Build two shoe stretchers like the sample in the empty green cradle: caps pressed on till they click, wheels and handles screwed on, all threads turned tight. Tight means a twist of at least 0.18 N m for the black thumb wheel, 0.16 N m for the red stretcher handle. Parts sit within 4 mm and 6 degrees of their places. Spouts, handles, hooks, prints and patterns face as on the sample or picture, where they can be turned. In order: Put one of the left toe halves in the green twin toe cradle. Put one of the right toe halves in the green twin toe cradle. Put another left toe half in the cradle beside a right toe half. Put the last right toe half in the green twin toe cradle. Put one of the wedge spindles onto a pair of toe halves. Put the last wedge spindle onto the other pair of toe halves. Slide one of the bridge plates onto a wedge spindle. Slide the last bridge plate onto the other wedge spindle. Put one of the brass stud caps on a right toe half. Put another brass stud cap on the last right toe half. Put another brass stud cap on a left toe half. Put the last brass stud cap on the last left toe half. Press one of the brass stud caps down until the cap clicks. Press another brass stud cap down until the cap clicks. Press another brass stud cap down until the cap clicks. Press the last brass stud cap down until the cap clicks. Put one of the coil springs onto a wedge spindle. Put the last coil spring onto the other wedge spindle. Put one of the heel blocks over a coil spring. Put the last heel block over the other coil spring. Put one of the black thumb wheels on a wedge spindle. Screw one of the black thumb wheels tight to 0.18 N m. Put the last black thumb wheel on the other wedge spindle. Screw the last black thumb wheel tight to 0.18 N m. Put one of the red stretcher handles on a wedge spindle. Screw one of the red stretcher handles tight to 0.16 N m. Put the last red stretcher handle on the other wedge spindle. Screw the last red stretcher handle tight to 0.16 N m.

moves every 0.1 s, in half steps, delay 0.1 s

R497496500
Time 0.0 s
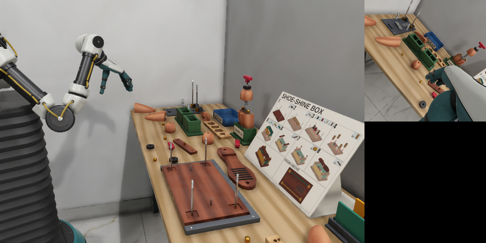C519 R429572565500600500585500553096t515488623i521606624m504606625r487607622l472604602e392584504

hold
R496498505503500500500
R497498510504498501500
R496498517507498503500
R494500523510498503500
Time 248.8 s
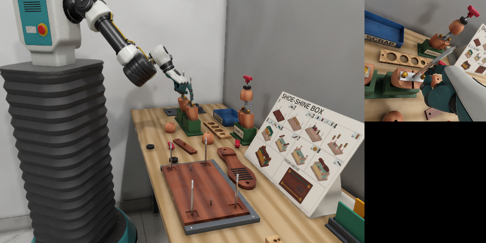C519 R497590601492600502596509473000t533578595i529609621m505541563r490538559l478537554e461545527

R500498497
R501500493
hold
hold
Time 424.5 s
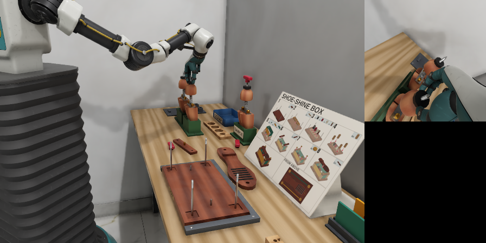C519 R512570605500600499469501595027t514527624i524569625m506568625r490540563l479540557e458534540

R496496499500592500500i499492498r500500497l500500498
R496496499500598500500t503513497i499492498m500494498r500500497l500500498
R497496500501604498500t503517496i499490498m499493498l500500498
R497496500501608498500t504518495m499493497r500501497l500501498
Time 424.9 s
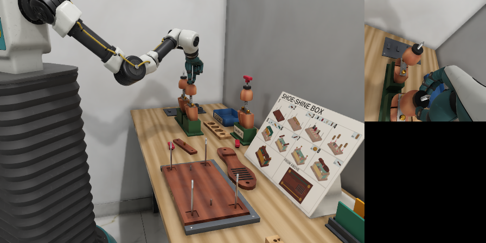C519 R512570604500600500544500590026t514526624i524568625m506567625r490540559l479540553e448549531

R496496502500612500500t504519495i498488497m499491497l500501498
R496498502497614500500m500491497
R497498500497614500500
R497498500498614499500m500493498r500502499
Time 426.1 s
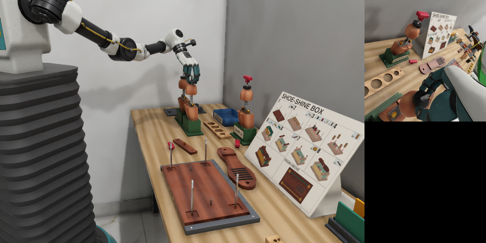C519 R512570605500600500554500416026t515526624i524568625m506566625r490543556l478541551e439526571

Rt500499500i500501500m499500500l500500501
R497496498500500500500t500498500i500503500m499502500l500500501
Rt501496500i500505500m500504500
Rt501494500i500506500m501508500r500499502l500500501
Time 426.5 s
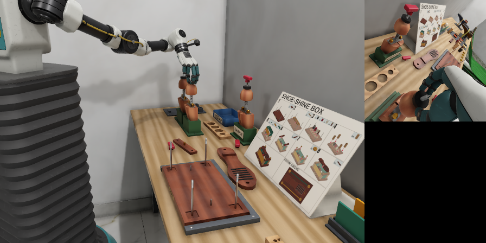C519 R512570605500600500549500413032t514523624i524572625m505568625r490543556l478541552e440523572

Ri500504500r500499504l501497503
Rt500497500i500501500l501498504
Rr500499506
R497496500500482500500
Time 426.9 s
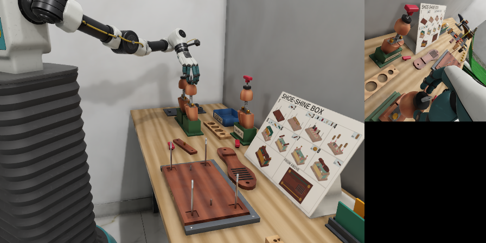C519 R512570605500600500549500413041t515519624i524575626m506575625r490541561l478539555e440523572

R496496499500460500500r500499505l500500502
R494498498500446500500r500500502
R496498499501440498500r500500502l500500502
R497498500501426498500
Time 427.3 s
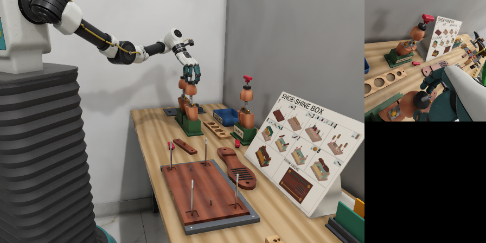C519 R512571605500600500577500436041t515518624i524575626m506575625r490541565l478539557e435537565

R497498498500406500500l501500502
R497496498500396500500
R498496499500392500500
R497494500500392500500
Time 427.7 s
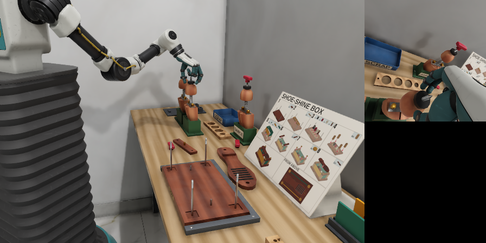C519 R512571605500600500600500504041t515518624i524575626m506575625r490541566l479539559e434550550

R497494500501390498500
R497496500503392500500
R497496500502392501500
R496496499500392500500
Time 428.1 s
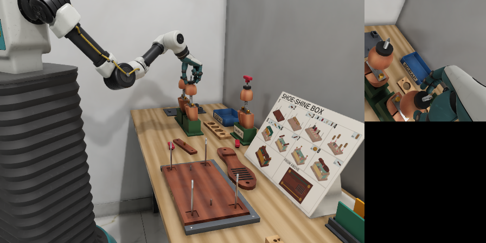C519 R512571605500600499566500575041t515518624i524575626m506575625r490541566l479539559e443552534

R498494499502394501500
R498494499500396503500
R498494499502398501500
R497494500502408501500
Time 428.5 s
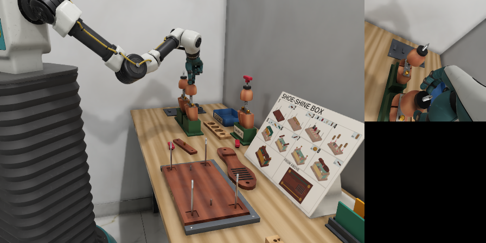C519 R512571605501600499496501600041t515518624i524575626m506575625r490541566l479539559e454541533

R497494500502426501500
R497494500500440500500
R497494498500444500500
R497494498500450500500t500511500i500494500m500490500
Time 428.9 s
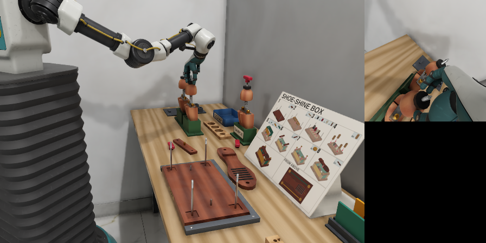C519 R512571605500600500449500586041t515518624i524575626m506575625r490541566l479539559e459528545

R496494499500462500500
R494496501501476498500t500506500i500494500m500495500
R494496498501494498500t500498500m500501500
R497496495498514499500t500507498i499496499m500496498r500500499
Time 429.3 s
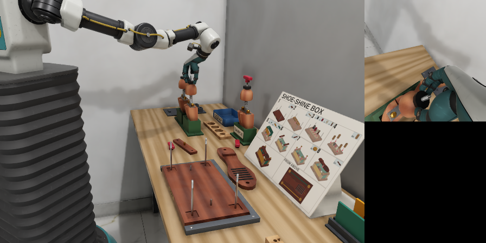C519 R512571605500600501434500575030t515524625i524570626m506569626r490541566l479539559e461517552

R497496495498530499500t501516496i499494498m500492497r500500497l500500498
R495496496500540500500
R494496498500542500500i499494499r500500497l501500497
R496496499500542500500r499500497
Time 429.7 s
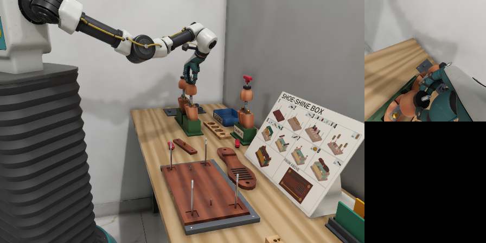C519 R512571605500600500456501590027t514526624i524569625m506568625r491541563l479539557e459531542

R494496501500550500500t503514497i499493499m500493498l501500498
R494496501500570500500i499493498r500500497l500500498
R496496499500590500500t503515496l500500498
R497496498500598500500t504517496i499492498m500491498r500501497l500500498
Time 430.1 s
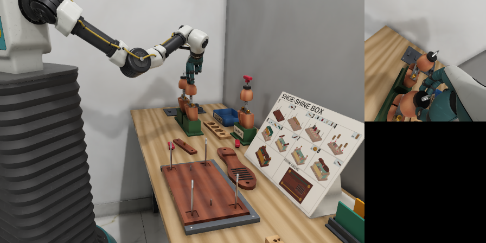C519 R512571605500600499495501600027t514526624i524568625m506568625r490540560l479539555e456539535

R496496499500602500500t504519495i498491498m500490497r500501497l500501498
R496496502500606500500l500501498
R496498502500610500500r500501498
R496498502498614499500l500501499
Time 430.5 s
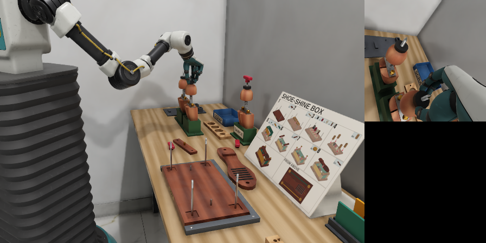C519 R512571605500600501573500569027t515526624i524569625m506567625r490541557l479540552e442552535

R497496500498616499500
R497496500497616500500r499501499l500501499
R497498500497614500500
R497496500497612500500
